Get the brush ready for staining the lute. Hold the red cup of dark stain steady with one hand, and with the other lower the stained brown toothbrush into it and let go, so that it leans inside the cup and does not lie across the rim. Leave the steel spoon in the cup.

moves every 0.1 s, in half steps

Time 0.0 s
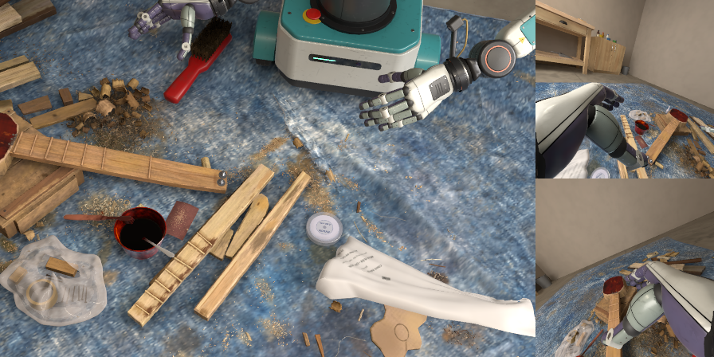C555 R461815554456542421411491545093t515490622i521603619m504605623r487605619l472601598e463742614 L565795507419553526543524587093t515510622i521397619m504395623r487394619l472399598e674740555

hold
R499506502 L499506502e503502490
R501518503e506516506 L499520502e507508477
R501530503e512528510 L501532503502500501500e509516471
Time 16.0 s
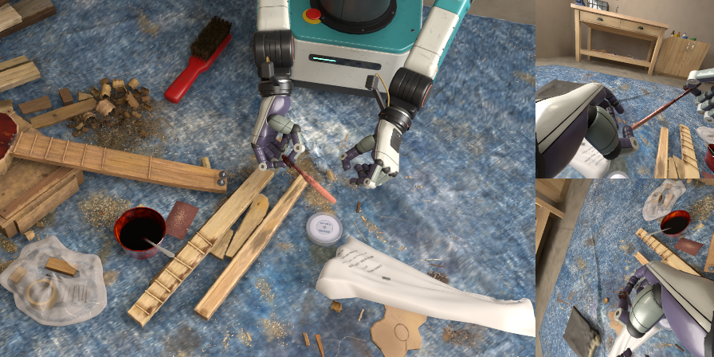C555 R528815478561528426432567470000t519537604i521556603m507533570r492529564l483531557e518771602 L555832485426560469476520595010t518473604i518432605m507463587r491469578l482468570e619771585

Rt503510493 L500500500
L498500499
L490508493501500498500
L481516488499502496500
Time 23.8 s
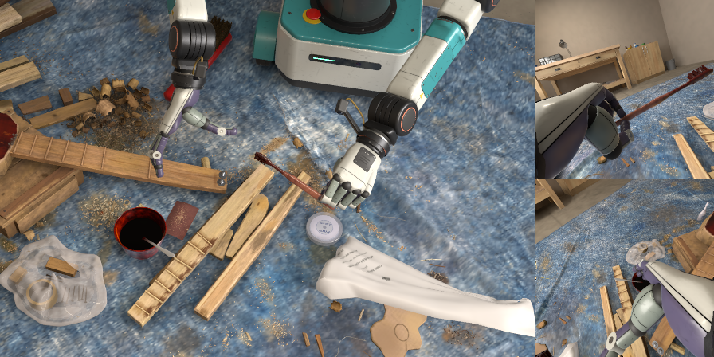C555 R482825489553568449416537461093t515466608i521626603m504629607r487629603l469621580e469759601 L540825464448577463523554581000t517462604i519445603m507468570r492471564l483469556e618775562

R433530485512484529500e460488460 L488468471481516475500
R435530486512484529500e465488457 L490468472481518475500
R439532487512486529500e475494460 L490468472480518477500
R445538487512486529500e486500460 L488468471480518477500
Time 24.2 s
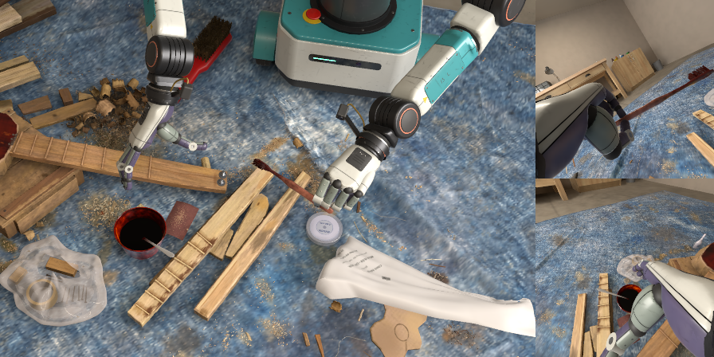C555 R468833486542582461414522454093t515466607i521627603m504629607r487629603l469621580e462757592 L539818457458580457544559568000t517462604i519445603m507468570r492471564l483469556e624774551

R451542489514486530500 L488470471481518475500
R460544487512486529500 L491468470481518475500
R466552487510488526500 L490470472480518477500
R472558489508490521500 L488468471480518477500
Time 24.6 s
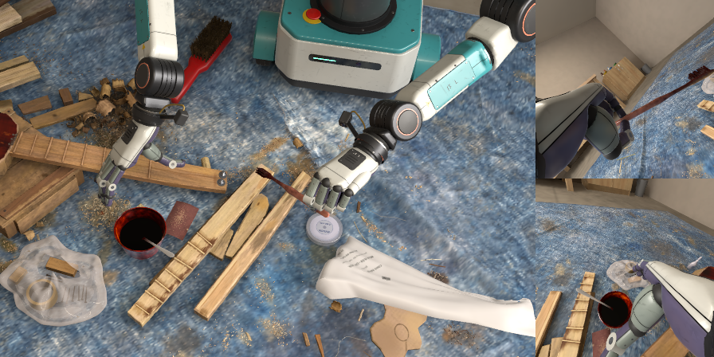C555 R458844483527593473416508446093t515466607i521627603m504629607r487629603l469621580e463759583 L536812451467580450563558552000t517462604i519445603m507468570r492471564l483469556e629770537

R478562491506492514500 L488468471481518475500
R487566489505496512500 L488470471481518475500
R495568490505496512500 L490470472480518477500
R502556494503496509500 L492472472482516477500
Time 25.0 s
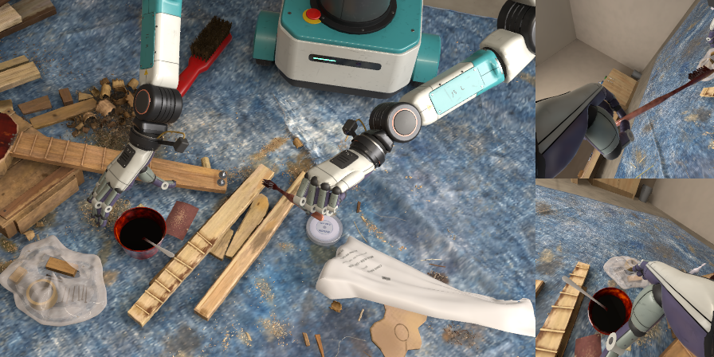C555 R454859481518596478419502442093t515466607i521627603m504629607r487629603l469621580e470765573 L534805444475577441579551533000t517462604i519445603m507468570r492471564l483469556e633763522

R503540497502498507500e527512469 L491474476483514480500
R503522499501498504500 L494482486489510488500
hold
L500498500
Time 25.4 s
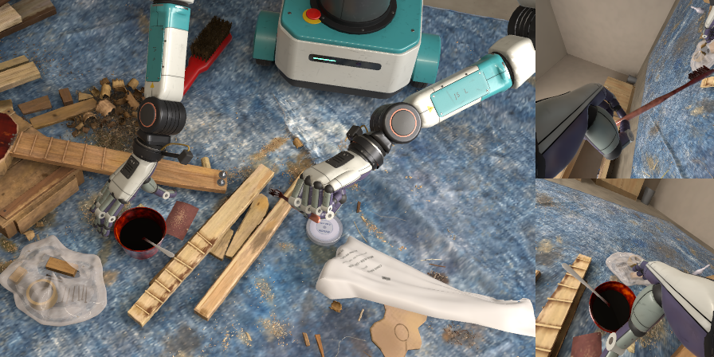C555 R454865481516597479420500440093t515466607i521627603m504629607r487629603l469621580e474766568 L533802440478574437586545523000t517462604i520445603m507468570r492471564l483469556e634758514

hold
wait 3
L500496500
L500496500501500498500
hold
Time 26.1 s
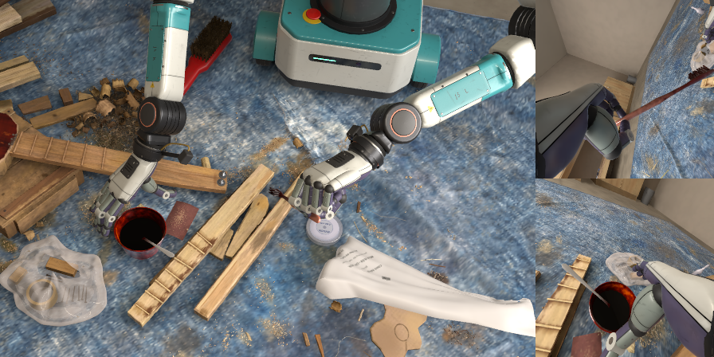C555 R454865481515597479420500440093t515466607i521627603m504629607r487629603l469621580e474766568 L533801440478575437586545524000t517462604i520445603m507468570r492471564l483469556e634758514

hold
hold
R501514498
R502528494
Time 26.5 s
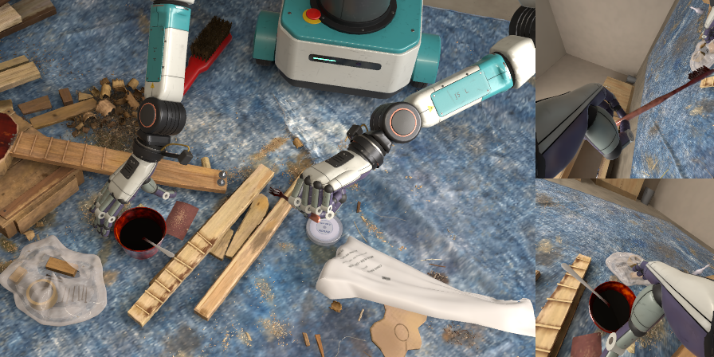C555 R454866481515597479420500440093t515466607i521627603m504629607r487629603l469621580e475767567 L533801440479575437586545524000t517462604i520445603m507468570r492471564l483469556e634757513

R504532493
R503532497
R503530497
R500526494499502502500
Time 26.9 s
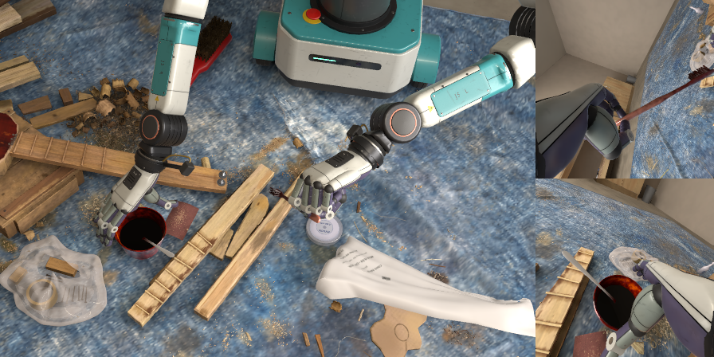C555 R455873480516597479420500440093t515466607i521627603m504629607r487629603l469621580e482768559 L533801440479575437586544524000t517462604i520445603m507468570r492471564l483469556e634757513

R494522494
R503522499
R510514501501500498500
R510506501
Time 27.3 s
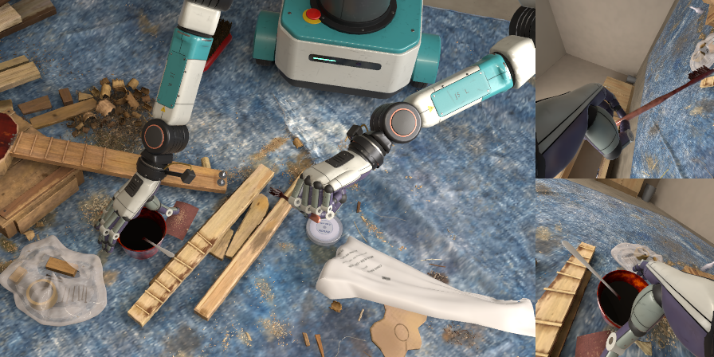C555 R456878479516596479419500441093t515466607i521627603m504629607r487629603l469621580e488768550 L533801440479575437586544524000t517462604i520445603m507468570r492471564l483469556e634757513

hold
Rt500501500i500495503m500497502r500496503l501498502
Rt500505503i500492506m500494505r500493505l502496505
Rr500493505
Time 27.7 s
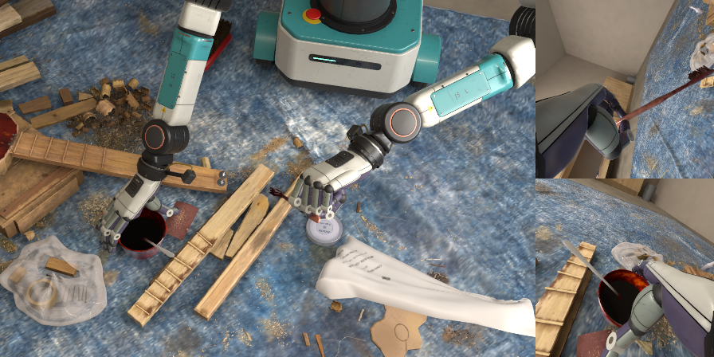C555 R456878479516597479419500441093t515467608i521623606m504626609r487625606l470620583e488768549 L533801440479575437586544524000t517462604i520445603m507468570r492471564l483469556e634757513

Rt500505504i500495504m500494504r500495504l501498503
Rt500504505i500495504m500494504r500496503l501496504
Rt500504504i500497502m500495504r500496503l501495505
Ri501500500m500496504r500495503
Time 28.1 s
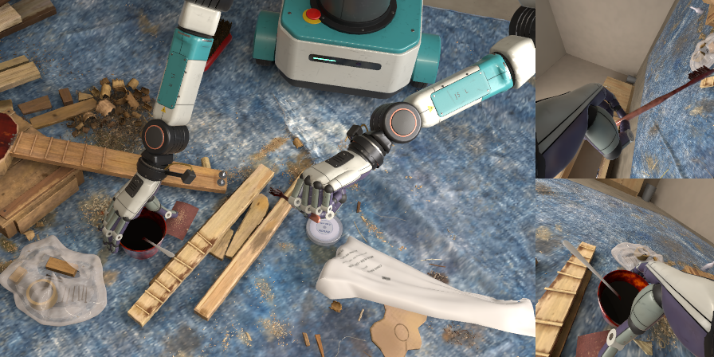C555 R456878479516597479419500441093t514473613i521618610m504619614r487619611l471615588e488768549 L533801440479575437586544524000t517462604i520445603m507468570r492471564l483469556e634757513

Rt501499498m500495503r500496503l501497503
Ri500501499m500494504r500496503l500496504
Rm500494503l500496504
Rm500495503r500496503l500496504 Lt502495497i501506497
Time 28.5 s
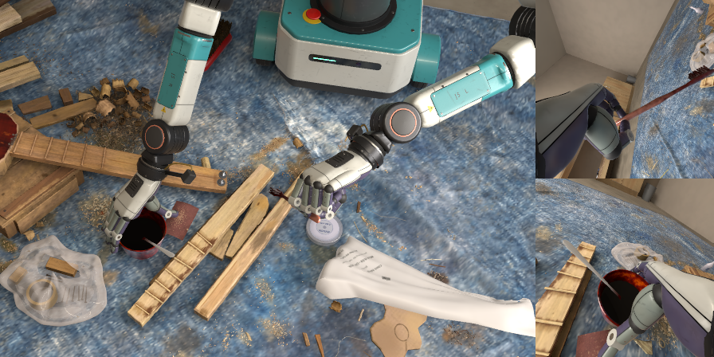C555 R456878479516597479419500441093t515471611i521620609m504613619r488614614l471610593e488768549 L533801440479575437586544524000t517462604i520445603m507468570r492471564l483469556e634757513

Rt500501501i500499501m500499500
Rt500512507i500493503m500497500
Rt501525512i500487506m500493501
Rt501533511i499483506m500490502r500495502
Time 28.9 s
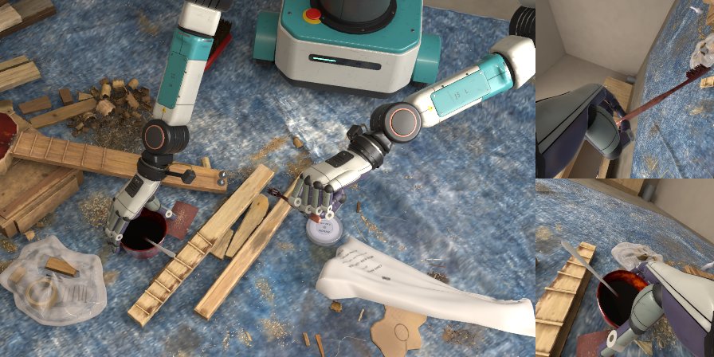C555 R456878479516597479419500441093t516481618i521615611m504609619r488612616l472607595e488768549 L533801440479575437586544524000t518462604i519445603m507468570r492471564l483469556e634757513

Rt501525507i499485505r500497501
Rt501523506i499481507m500490503r500494502l500497502
Rt500525503i499480507m500489503l500496503
Rt500526502i499479507r500498501l500495503
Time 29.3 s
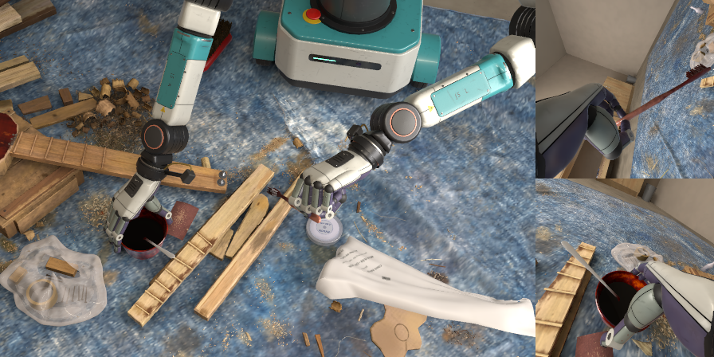C555 R455878479516597479420500441093t516489621i521612613m503603621r488606618l472605596e488768549 L533801440479575437586545524000t518462604i519445603m507468570r492471564l483469556e634757513

Rt499526502m501491502r500499501
Ri499480506m501491502r500500501l500498501
hold
Ri499480505r500498501
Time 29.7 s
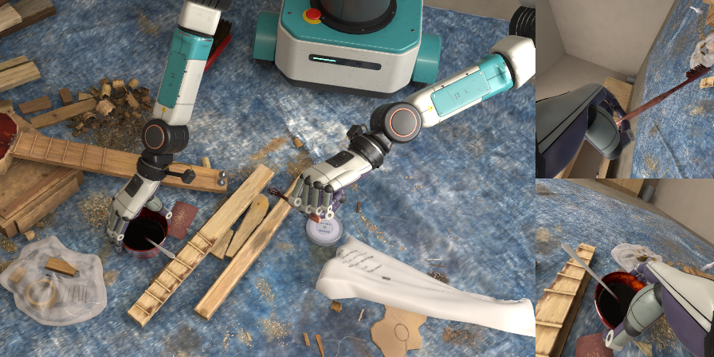C555 R455878479515596479419500441093t516493621i522610614m504602622r488606619l472602598e488768550 L533801440479575437586544524000t518462604i519445603m507468570r492471564l483469556e634757513

Rr500494502
hold
hold
R499490504502500501500t497521502m501490502r501497501
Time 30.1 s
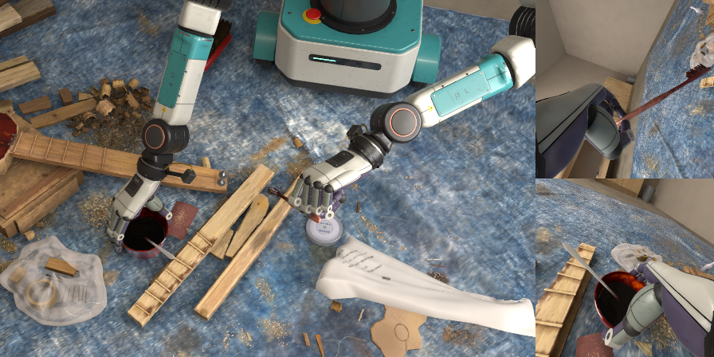C555 R455878479515596479419500441093t517493621i522610614m504602622r487604620l472602598e488768550 L533801440479575437586545524000t518462604i519445603m507468570r492471564l483469556e634757513

R502480507
R506474506
R507470504t496521501r501495502
R506464506
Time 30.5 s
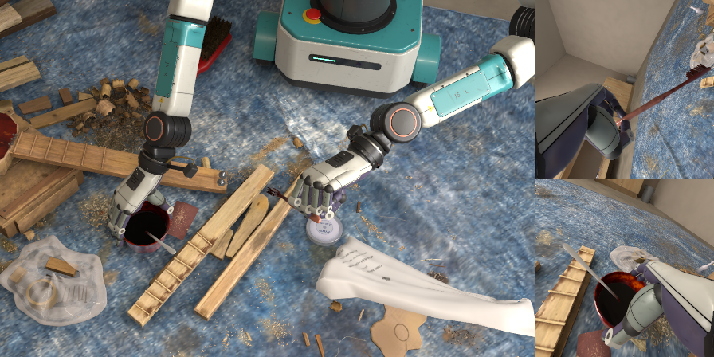C555 R456873480515597479419500441093t517493622i522610614m504603623r488605620l472601598e482769561 L533801440479575437586544524000t518462604i519445603m507468570r492471564l483469556e634757513

R509458505498496499500m501489501r501493502
R514452502r501490503
R518446502500496500500
R521442500501494498500e462484538
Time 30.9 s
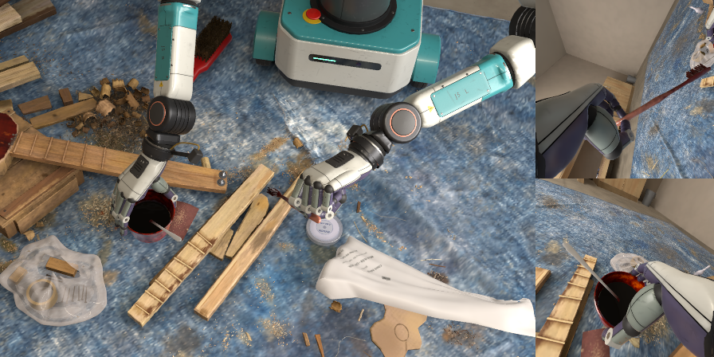C555 R459862481515597479421499439093t517494622i522610614m504602623r487604620l472601598e476767572 L533801440479575437586544524000t518462604i519445603m507468570r492471564l483469556e634757513

R522444503501494498500e462482532
R527448502500494500500
R532454504500494500500t495520501r502490502
R538462506498488499500
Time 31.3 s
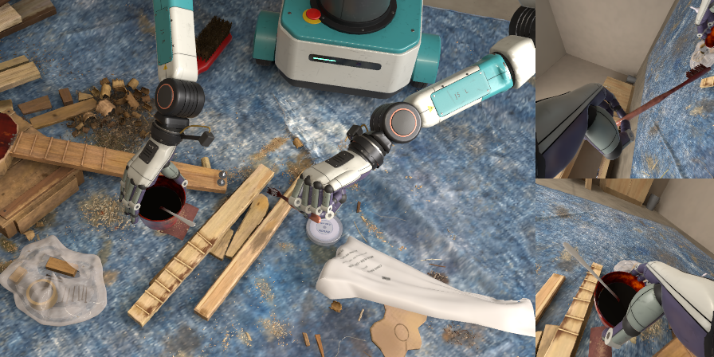C555 R466851481517597481424500436093t517494622i522610614m504602623r487604620l472601598e470764578 L533801440479575437586544524000t518462604i519445603m507468570r492471564l483469556e634757513

R542470507500480500500i498479505m501488501
R548478509500472500500r501497501
R552484508500466500500i499478505r501499501
R558490510501464498500
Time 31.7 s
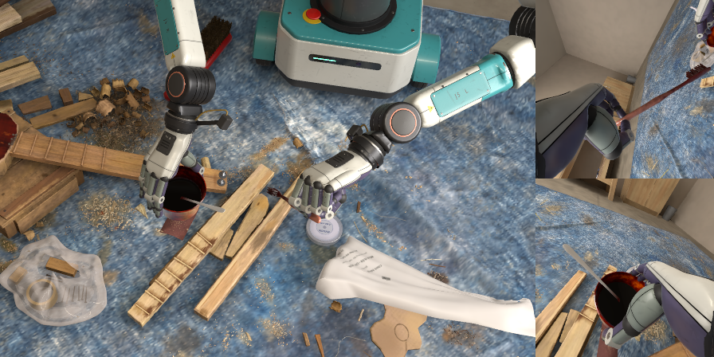C555 R476846483520597484438500421093t517494622i522610614m504602622r488603620l472601598e466762582 L533801440479575437586544524000t518462604i519445603m507468570r492471564l483469556e634757513

R561492511501464498500i499479505r501492502e476484496
R565496513498464499500m501489502r501486503e479486493
R567498513498464499500
R567498515500464500500m501488501r501494502
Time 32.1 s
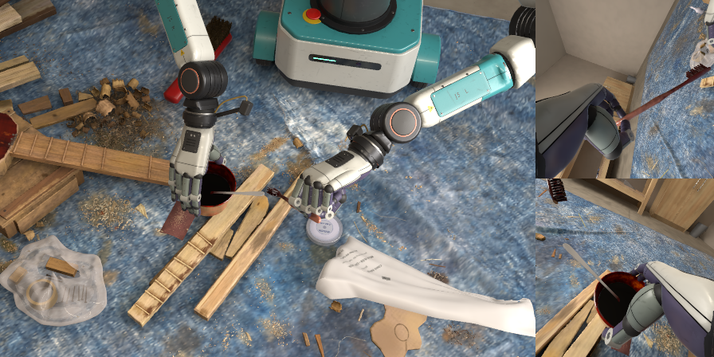C555 R491846486524597490462500408093t517494622i522610614m504602623r488600621l472601598e462759581 L533801440479575437586544524000t518462604i519445603m507468570r492471564l483469556e634757513

R565496514500466500500m501487501r501499501
R556496509501472498500
R541498509501478498500m502489501r502489503
R523498505500486500500i498480505r502485504
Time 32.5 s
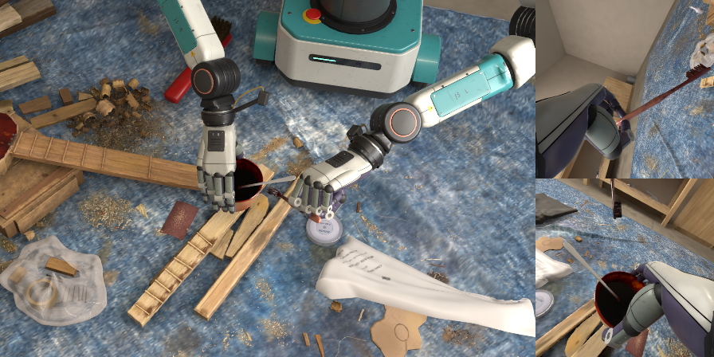C555 R503846489525597495483500401093t517494622i522610614m504602623r487605620l472601598e460758577 L533801440479575437586544524000t518462604i519445603m507468570r492471564l483469556e634757513

R508498502
Rm501489502r502488503
hold
R500498500 L499500502
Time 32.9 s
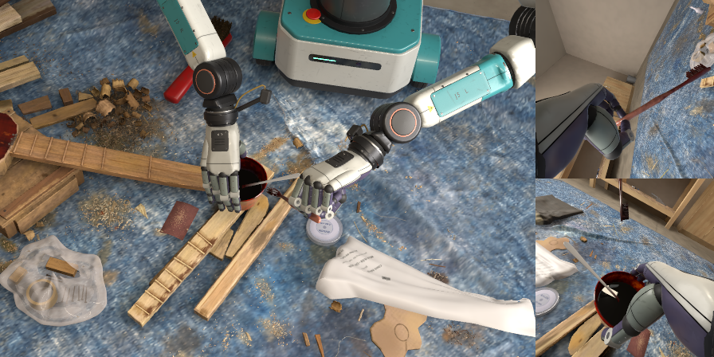C555 R504846489525597496485500401093t518493622i522610614m504602623r487603621l472601598e460758577 L533801440479575437586544524000t518462604i519445603m507468570r492471564l483469556e634757513

Rm501488501r502491502 L495508509
L488520519501502503500
L479528527501504503500
Rt494521501r502494502 L475532532502506501500
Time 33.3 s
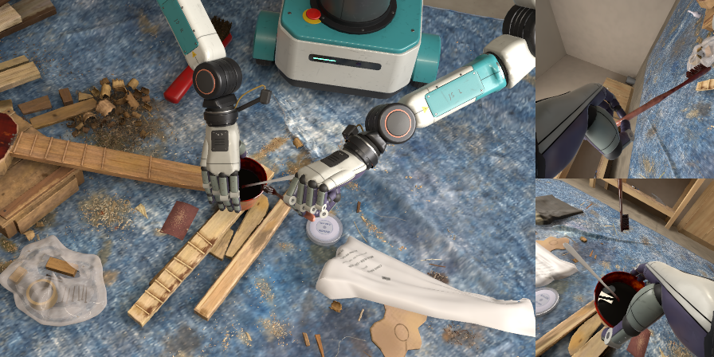C555 R504846489525597496485500401093t518493622i522610614m504602623r488601621l472601598e460758577 L530805444477575438586545522000t518462604i519445603m507468570r492471564l483469556e632760517

Rr502495501 L477534533502506501500
L476534534503504503500
Rr502490502 L476534534503504503500
Rr501495502 L475534532502506501500
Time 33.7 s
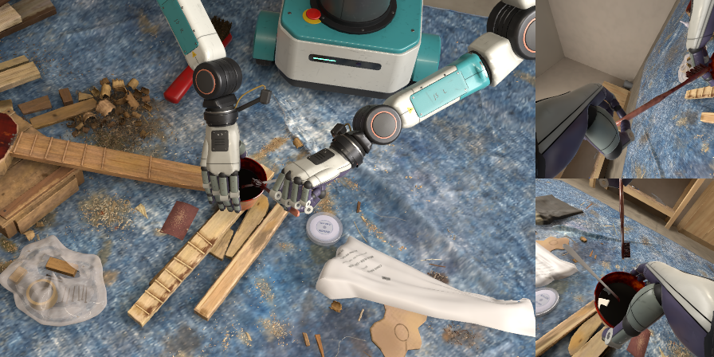C555 R504846489525597496485500401093t517494622i522610614m504602623r488601620l472601598e460758577 L525813451473576441586546520000t518462604i519445603m507468570r492471564l483469556e627765522

Rr501498501 L478534531502504501500
Rr501496501 L479534531501504503500
Rm502488502r502488503 L482532530
L486532525
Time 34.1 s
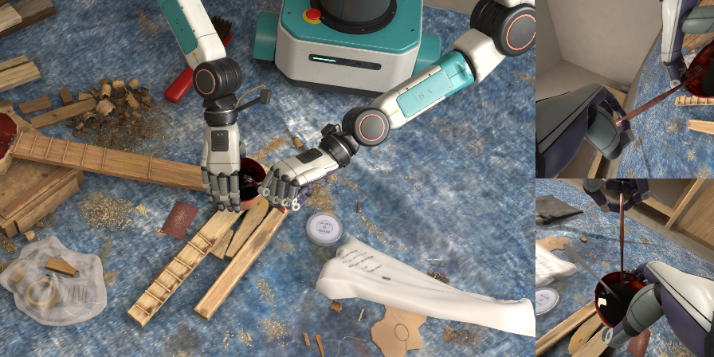C555 R504846489525597496485500401093t517494622i522610614m504602623r488603620l472601598e460758577 L520821458471576442587547518000t518462604i519445603m507468570r492471564l483469556e621769528

Rr501494502 L488530524
L490532524
L490532524
Rr502490503 L491530522
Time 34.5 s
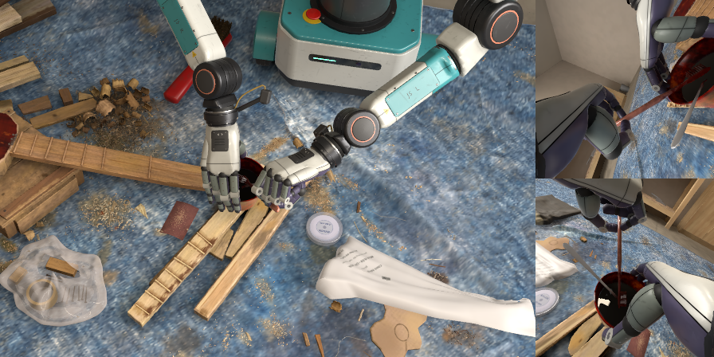C555 R504846489525597496485500401093t517494622i522610614m505603623r487604620l472601598e460758577 L518829463471576442587547518000t518462604i519445603m507468570r492471564l483469556e615772536

L492524518
L493518515
L494516511
L494514511
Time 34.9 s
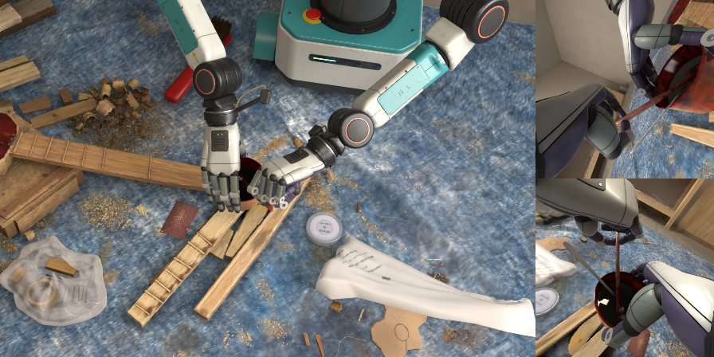C555 R504846489525597496485500401093t517493622i522610614m505602623r487605620l472601598e460758577 L516833466471576442587547518000t518462604i519445603m507468570r492471564l483469556e610773541

L498508508
hold
hold
Lt500495497i501505497
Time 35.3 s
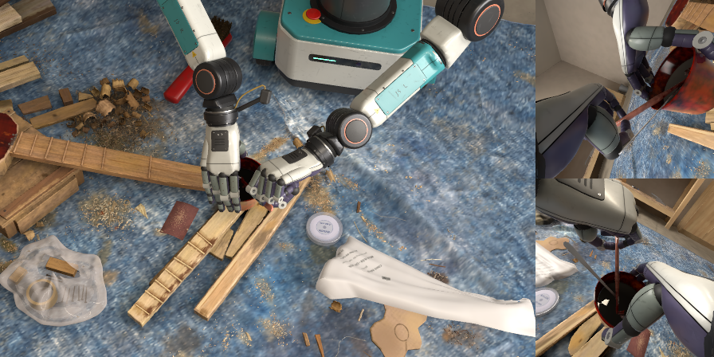C555 R504846489525597496485500401093t517493622i522610614m505602623r487605620l472601598e460758577 L516835467471576442587547518000t518462604i519445603m507468570r492471564l483469556e609774543

Lt500498499i500502499r500500499
Lt500501500i500499500r500501500
Lr499500500
Lt500501500r500499500
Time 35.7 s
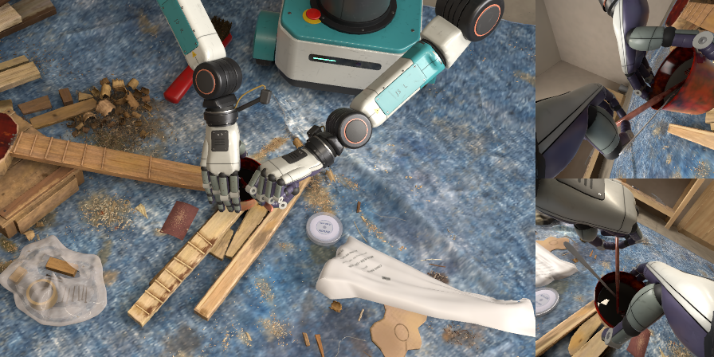C555 R504846489525597496485500401093t517493622i522610614m505602623r487605620l472601598e460758577 L516835467471576442587547518000t518463604i519444604m507468570r492472565l483469557e609774542

Lt501501500i500499500r500499500
Lt501503501i500498501
Lt500507500i499493501m500500503r500500502l500500502
Lt499510499i498490501m500499506r499499505l500500506
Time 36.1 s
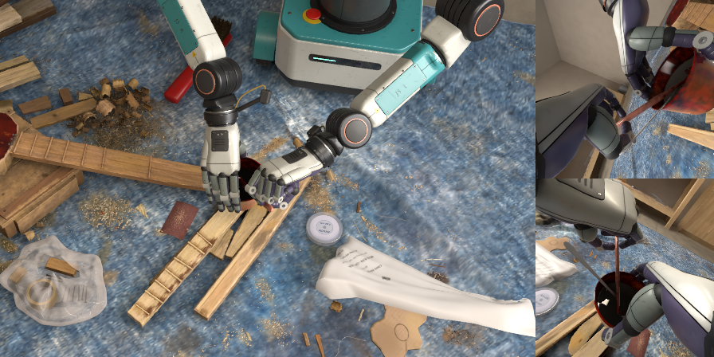C555 R504846489525597496485500401093t517493622i522610614m505602623r487605620l472601598e460758577 L516835467471576442587547518000t518466605i519441604m507468570r492471565l483469557e609774542

Lt499510499i498489501m500498509r499499506l500501507
Li499492501m500498508l499499507
Lt500502500r500499503l500500504
Lm499499503r500499503
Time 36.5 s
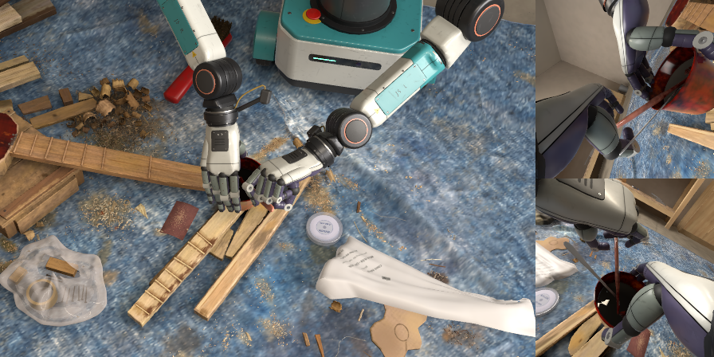C555 R504846489525597496485500401093t517493622i522610614m505602623r487605620l472601598e460758577 L516835467471576442587547518013t517476604i517430605m507466580r492470572l482469564e609774542

L504488508t500499500m499498507r500499503l500499502
L509476518r499499503l500499502
L514466523m500499504l500499502
L515460526m500499502r500500502l500499502
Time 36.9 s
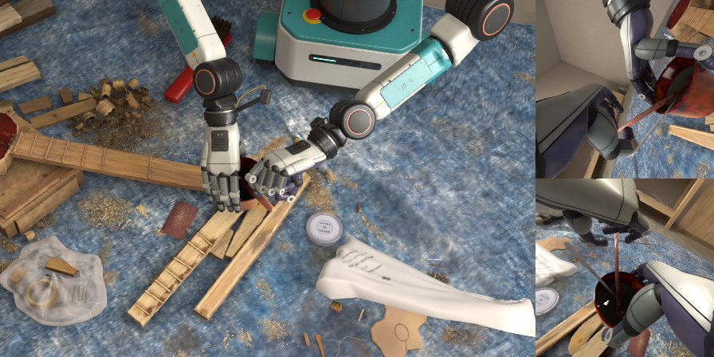C555 R504846489525597496485500401093t517493622i522610614m505602623r487605620l472601598e460758577 L517830470471576442587547518013t517475604i517430606m506464586r491468576l482468567e615774543

L520452529l500499502
L525442533r500500501l500499502e567488494
L528434536r500500501l500500503
L532430538
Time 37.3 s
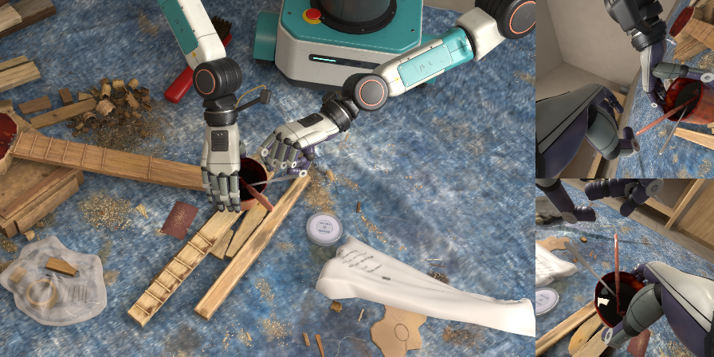C555 R504846489525597496485500401093t517493622i522610614m505602623r487605620l472601598e460758577 L523818478471576442587547518013t517475604i517430606m506464587r491469577l482467569e629771543

L530432537l500500501
L527438534l500500501
L521452528
L515466518
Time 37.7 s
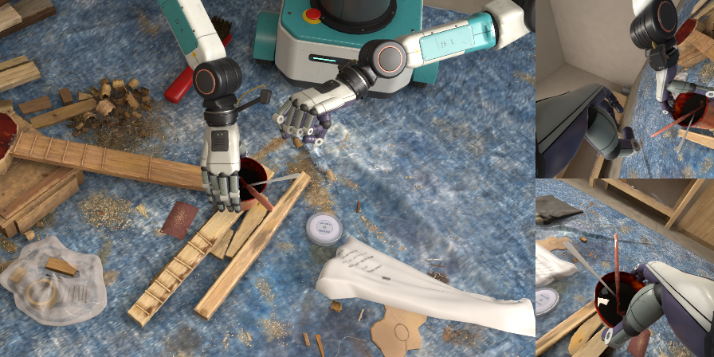C555 R504846489525597496485500401093t517493622i522610614m505602623r487605620l472601598e460758577 L529805485471576442587547518013t517475604i517430606m506464587r491468578l482468570e641768543

L508482509
hold
hold
hold
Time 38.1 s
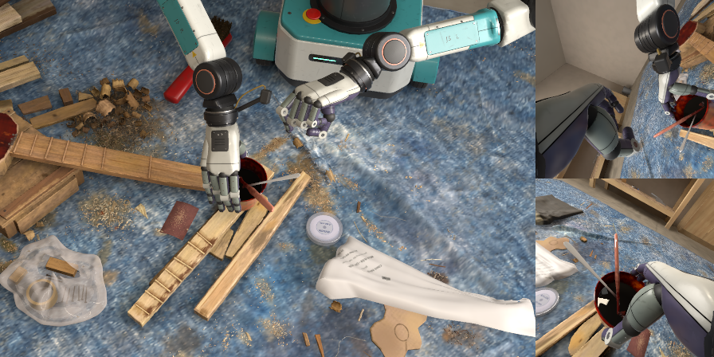C555 R504846489525597496485500401093t517493622i522610614m505602623r487605620l472601598e460758577 L530802486471576442587547518013t517475604i517430606m506464587r491468578l481468570e642767543

L500498500
hold
Re489492488
Re483488482
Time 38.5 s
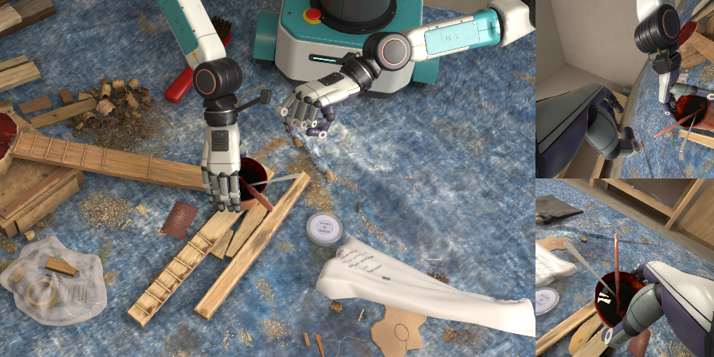C555 R504846490525597496485500401093t517493622i522610614m505602623r487605620l472601598e459757576 L530802486471576442587547518013t517475604i517430606m506464587r491468578l481468570e642767543

R494498498500504500500
R478498497500512500500
R460498494498520499500m500487501r503488503
R444498491497528501500
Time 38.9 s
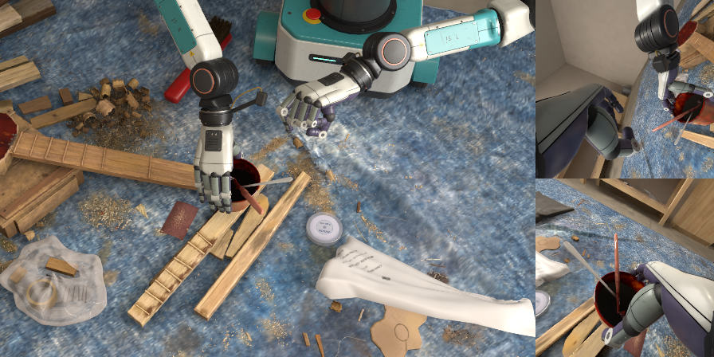C555 R499846488525597494477500403093t517493622i522610614m505602623r487604620l472601598e459757577 L530802486471576442587547518013t517475604i517430606m506464587r491468578l481468570e642767543

R436498490497534501500
R431498486497536501500r502491502
R433498487497536503500e513508511
R432500489497536503500
